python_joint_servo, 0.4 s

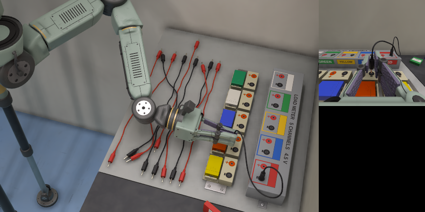R joints -45 98 116 125 17 -62 63, 824 -156 90, 94 -32 -8, -32 -95 0, 12. Torso joints 615. Base. Camera 621 -873 1084, 1 64 -77, 100 -2 -1
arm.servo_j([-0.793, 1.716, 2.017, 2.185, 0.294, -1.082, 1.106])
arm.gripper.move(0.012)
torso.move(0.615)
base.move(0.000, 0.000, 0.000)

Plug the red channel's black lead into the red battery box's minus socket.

arm.servo_j([-0.770, 1.696, 2.023, 2.139, 0.302, -1.066, 1.101])
arm.gripper.move(0.009)
